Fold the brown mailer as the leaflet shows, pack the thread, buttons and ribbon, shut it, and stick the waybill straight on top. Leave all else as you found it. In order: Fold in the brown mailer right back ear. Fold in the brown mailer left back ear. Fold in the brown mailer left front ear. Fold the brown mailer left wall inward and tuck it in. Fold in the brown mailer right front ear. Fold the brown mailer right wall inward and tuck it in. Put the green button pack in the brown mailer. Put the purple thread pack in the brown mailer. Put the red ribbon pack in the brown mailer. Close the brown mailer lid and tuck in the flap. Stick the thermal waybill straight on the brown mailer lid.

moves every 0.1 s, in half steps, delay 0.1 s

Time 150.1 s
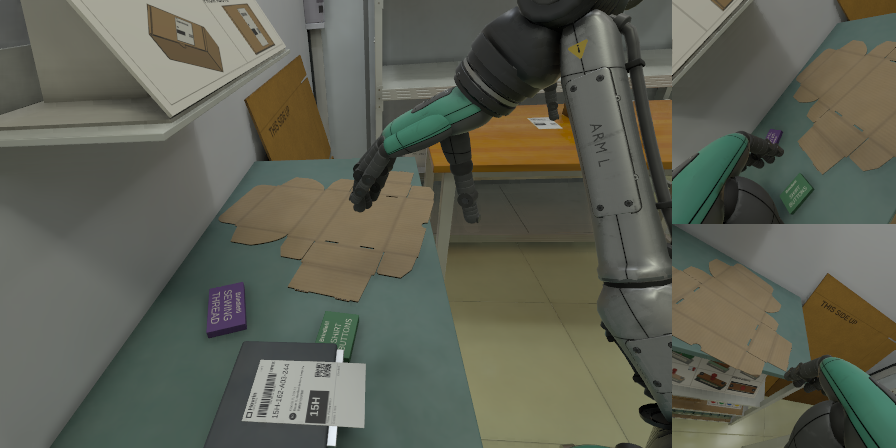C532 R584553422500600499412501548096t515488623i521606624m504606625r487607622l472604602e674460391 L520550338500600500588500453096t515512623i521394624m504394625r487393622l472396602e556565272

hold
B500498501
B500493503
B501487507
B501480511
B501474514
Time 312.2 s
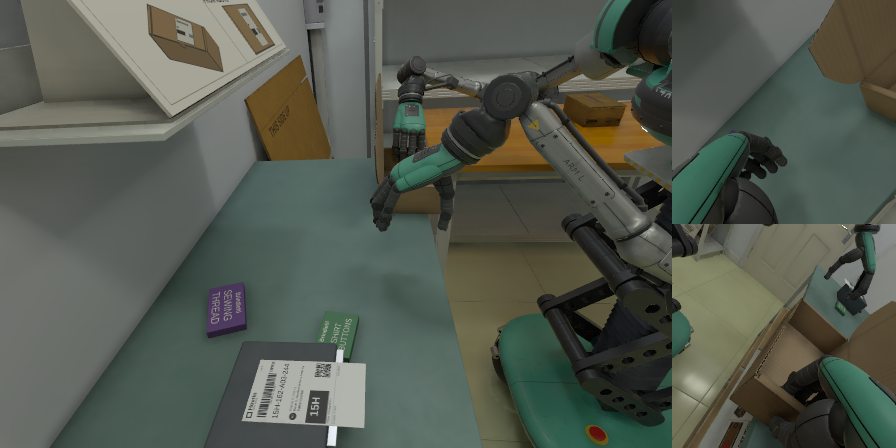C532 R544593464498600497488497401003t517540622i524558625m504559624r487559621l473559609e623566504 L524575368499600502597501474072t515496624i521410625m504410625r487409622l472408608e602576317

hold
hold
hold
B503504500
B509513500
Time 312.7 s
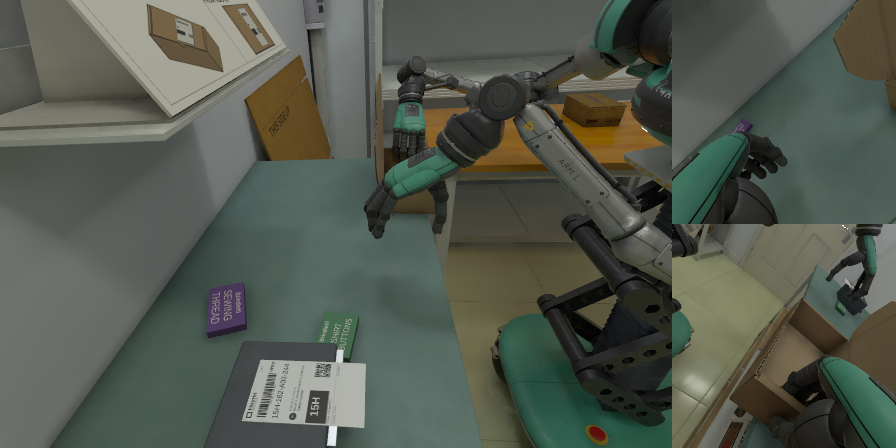C532 R544593464498600497489497401003t517540622i524558625m504559624r487559621l473559609e622566503 L523575367499600501598501479072t515496624i521410625m504410625r487409622l472408608e601576317

B517524500
B525533500
B530541501
Rt501528485i496481491r501498500l501499500 B532545501
B533545500
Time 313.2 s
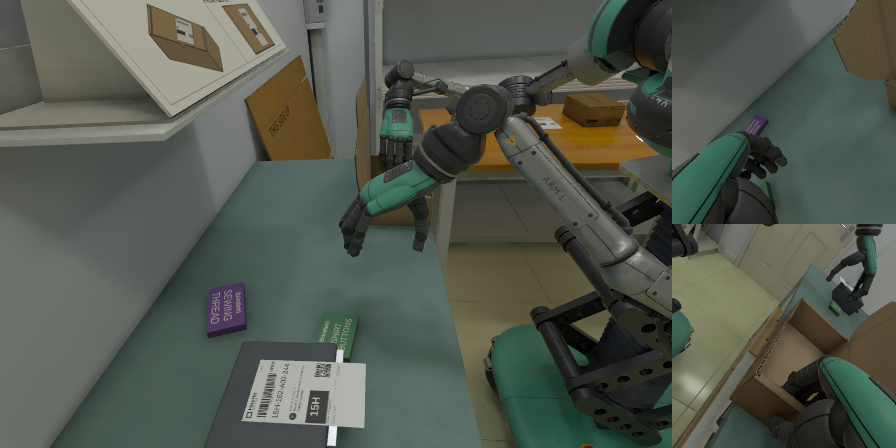C532 R530593449498600497489497401003t517540622i524558625m504559624r487559621l473559609e607566486 L509576351499600501598501479072t515496624i521410625m504410625r487409622l472408608e586576299

B531542500
B527537500
B521529500
L503498503 B514519500
hold
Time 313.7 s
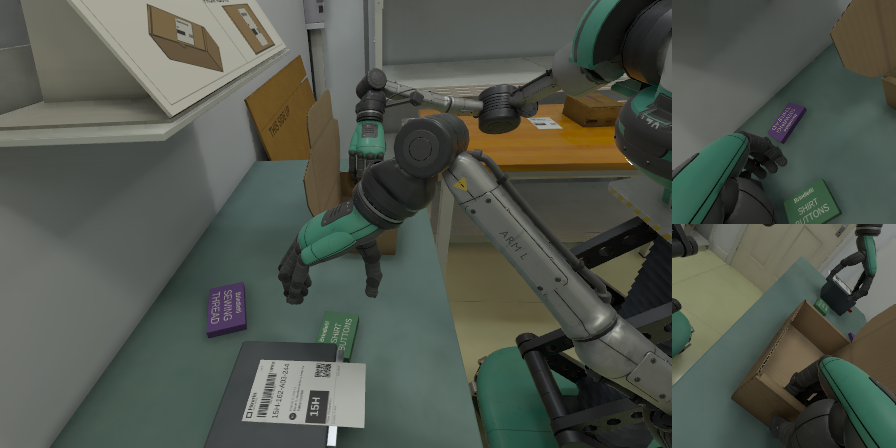C532 R514593430499600497489497401003t517540622i521559625m504559624r488559621l474558609e593566469 L493576332500600501598500479072t515496624i521410625m504410625r487409622l472408608e572576283

hold
hold
Rr500497499l499499500
hold
hold
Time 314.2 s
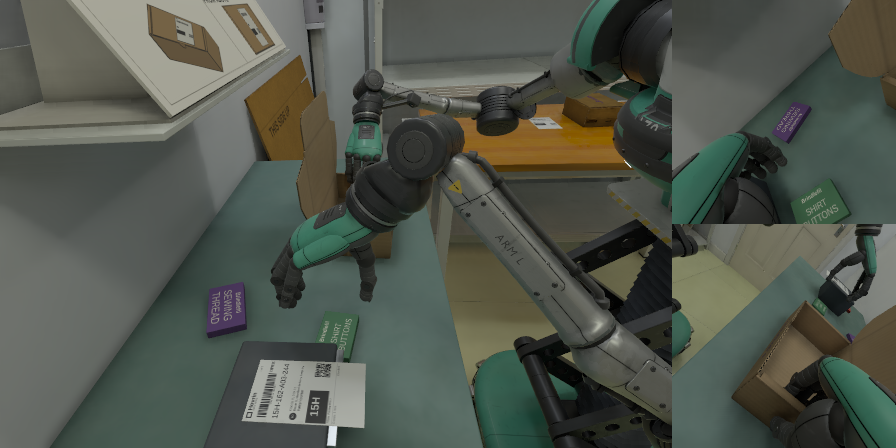C532 R514593429498600497489497401003t516540622i521559625m504559624r488558621l473558609e592566469 L493575332499600501598501479072t515496624i521410625m504410625r487409622l472408608e571576283

R500502500
hold
hold
hold
R500500500 L500512500
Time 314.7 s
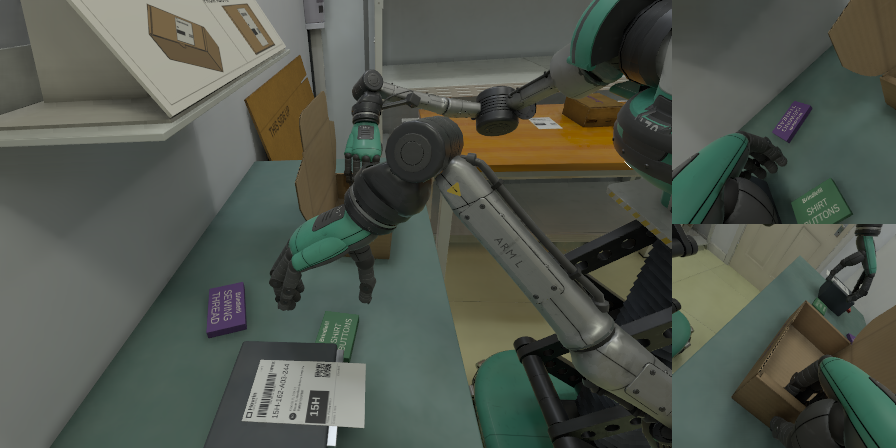C532 R513593429498600497489497401003t516540622i521559625m504559624r488558621l473558609e592566469 L493576332500600501598501479072t515496624i521410625m504410625r487409622l472408608e571576283

L502528501
L502544499
Rt501528486l501499500 L502554499
L502560499498500499500
L502558499
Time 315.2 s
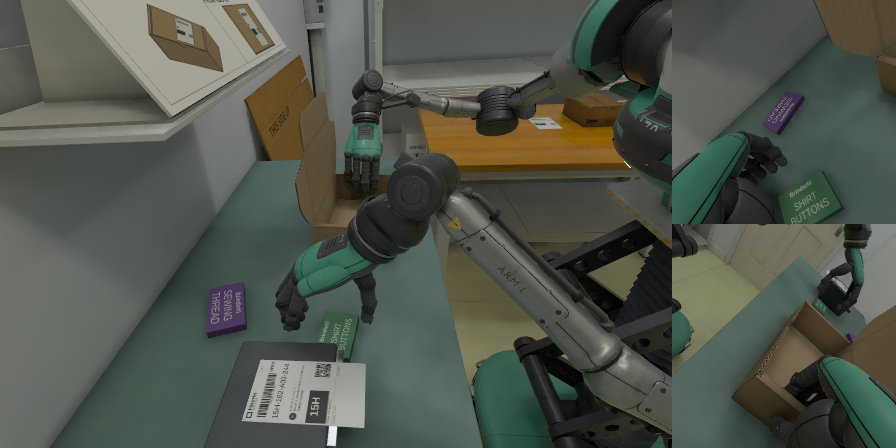C532 R513593429498600497489497401003t516540622i521559625m504559624r488558621l473558609e592566469 L493588332500600500598500479072t515496624i521410625m504410625r487409622l472408608e577580281

L502544501
L502530501
L500516500
hold
hold
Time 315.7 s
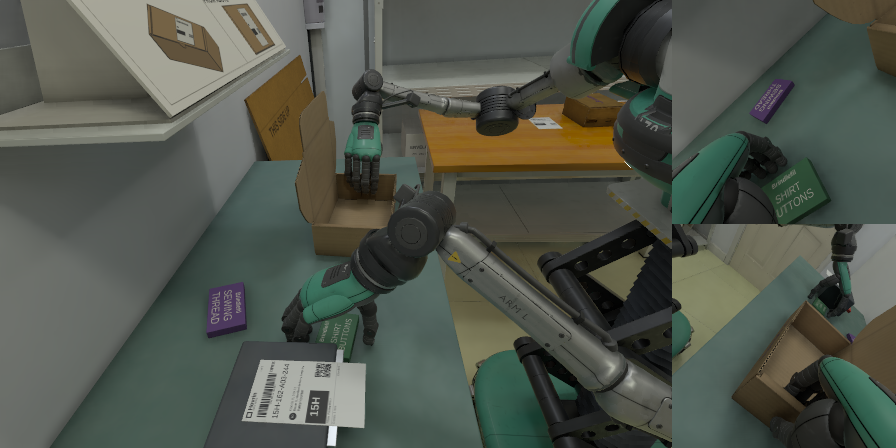C532 R514593429498600497489497401003t516540622i521559625m504559624r488558621l474558609e592566469 L493595332499600500598501479072t515496624i521410625m504410625r487409622l472408608e580581281

Lt500496500i500503500m500503500r500502500l500503501
Lt500494500i500506500m500505500r500504500l500505501
Lt500494500r500504500
Lt500494500i500506500m500505500r500505500l500505500
Lt500495500i500505500m500505500r500505500l500505500
Lt500496500i500505500r500505500l500504500
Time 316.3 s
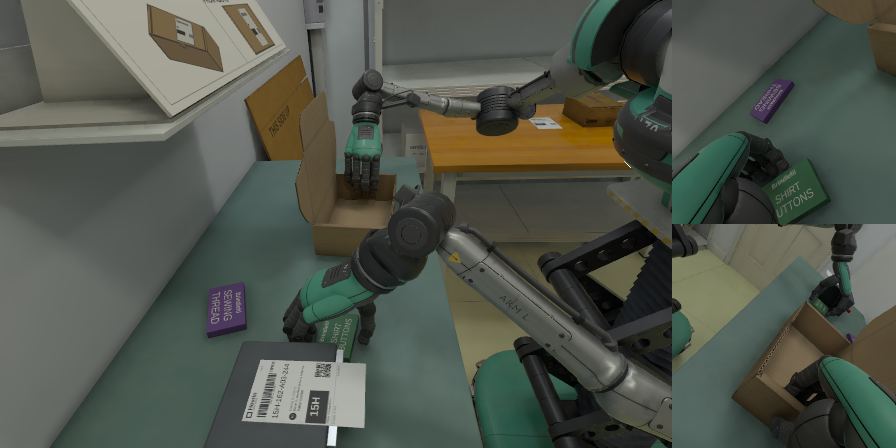C532 R514593429498600497489497401003t516540622i521559625m504559624r488558621l474558609e592566469 L493595332499600500598501479056t515488624i521418625m504416625r487416622l473416609e580581281

Lt500496500i500505500m500505500r500505500l500504500
Lt500496500i500505500r500505500l500504500
Li501505500m500505500r500505500l500504500
Lt500501500m500504500r500505500l500504500
Li500499500m500504500r500506500l500504500
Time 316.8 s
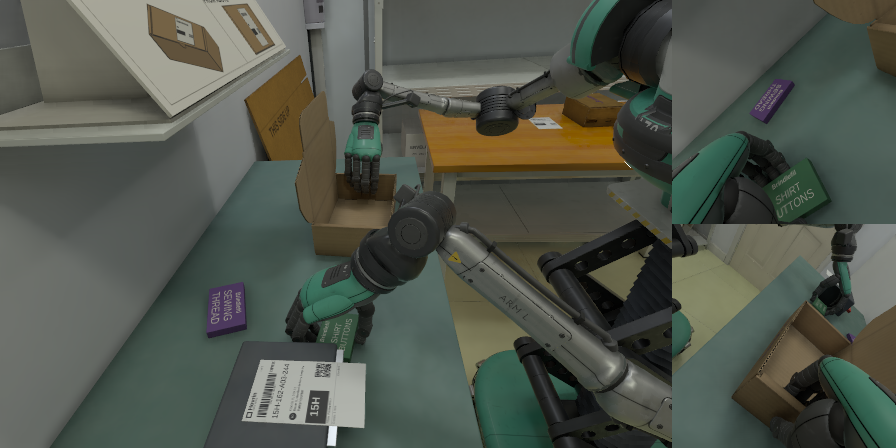C532 R514593429498600497489497401003t516540622i521559625m504559624r488558621l474558609e592566469 L493595331499600500598501479048t516486624i521423625m504422625r487423622l473422609e580581281

Li500499500m500504500r501500500l500504500
Lm500504500l500504500
Li500501500m500499500r500501499l500501500
Lt500492500i500504500m500501500r500502499
Lt500485498i500507499m500502499
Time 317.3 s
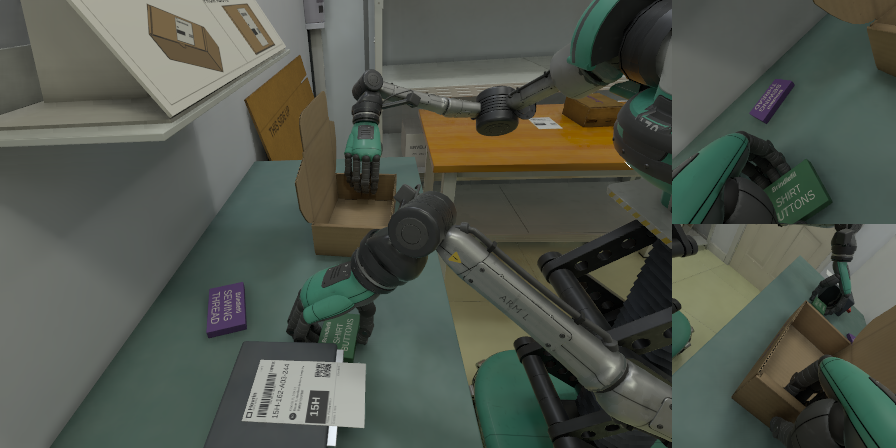C532 R514593429498600497489497401003t516540622i521559625m504559624r488558621l474558609e592566469 L493595332500600500598500479048t516486624i521423625m504424625r488425621l473426609e580581281

Lt500481497i500509499m500505499r500502500
Lt500483498
Li500511499m500507499r500503500l500502500
hold
Lt500483497
L502500501
L502490501
L501476504
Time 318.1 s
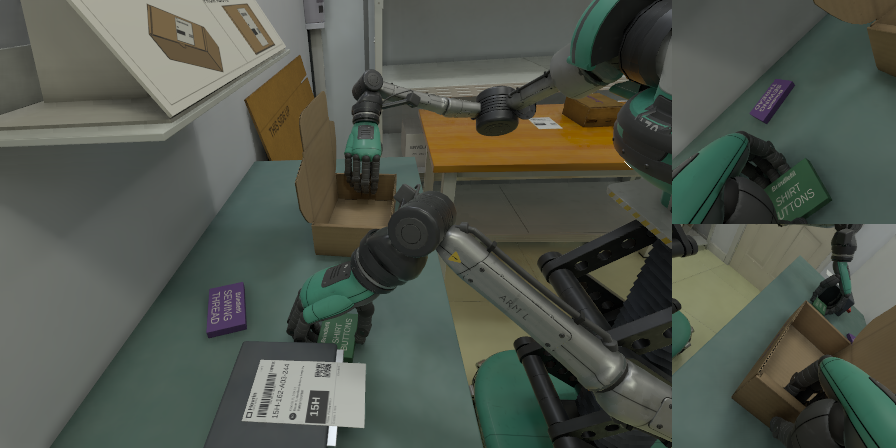C532 R514593429498600497489497401003t516540622i521559625m504559624r488558621l474558609e592566469 L493595332500600500598500479045t516484625i521424626m504425625r487425622l473428609e580581281

L502458521
Rt500528486m500493497r499498500l499499500 L506450543
L510450572
L513454593500498500500
Rt501528485r501497499l500501500 L514458602
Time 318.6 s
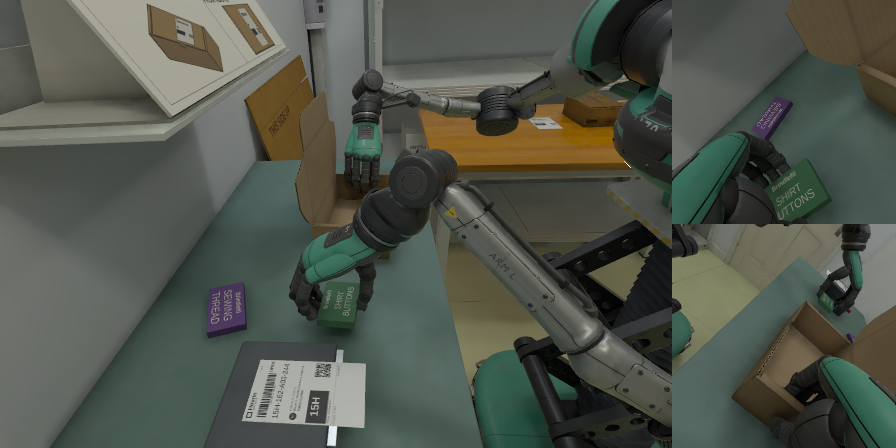C532 R514593429498600497489497401003t516540623i521559625m504559624r487558621l473557610e592566469 L495583343500600500598500480045t516485625i521424626m504425625r487425622l473428609e572579291

L516464604e458482567
L517470605501498498500e452468551
Rl500499499 L517476605e445454538
L517482607500498500500e446446536
L517486607e448442541
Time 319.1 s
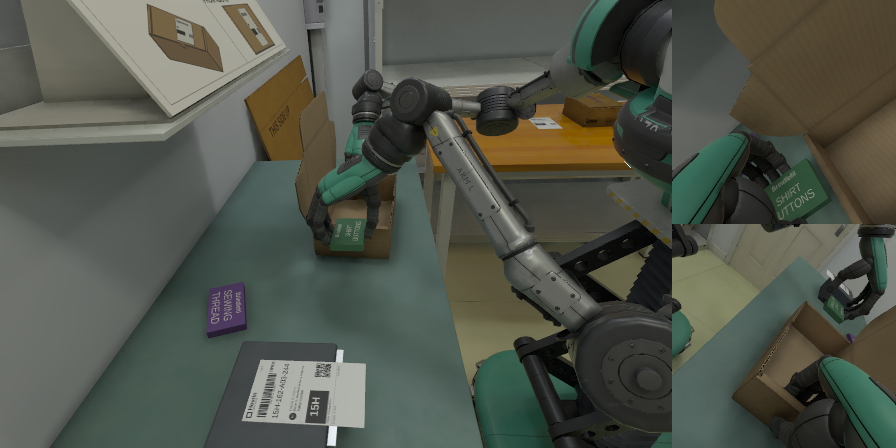C532 R514593429498600497489497401003t516540622i521559625m504559624r487558621l473558609e592566469 L500575372500600500598500481045t516484625i521424626m504425625r487425622l473428609e558569305

L517492607e455440547
L516502604502498501500e464442552
L513514591e482464555
L512526572e500490550
L509548542e511512528
